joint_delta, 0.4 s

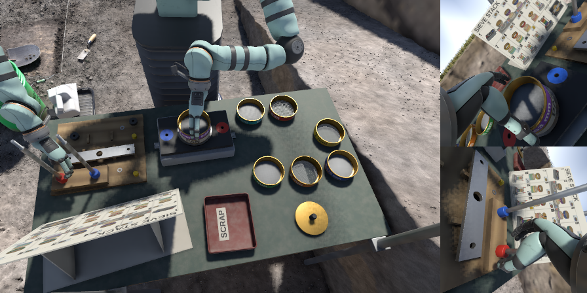R joints 78 65 -117 80 50 4 17, 557 -354 796, 28 -21 -93, 60 80 0, 55, tips 13 6 104, 17 74 105, 4 73 105. L joints 44 33 -59 118 50 -110 109, 427 59 852, 0 -2 -100, -100 4 0, 81, tips 13 24 95, 18 -103 96, 4 -103 97. Torso joints 268. Base. Camera 900 89 1587, -46 6 -89, 4 100 4

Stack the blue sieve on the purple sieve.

R498499501499500499500500t500500500i500500500m500499500 L484581533531519536481500t499500500i500500500m500500500 B500500500
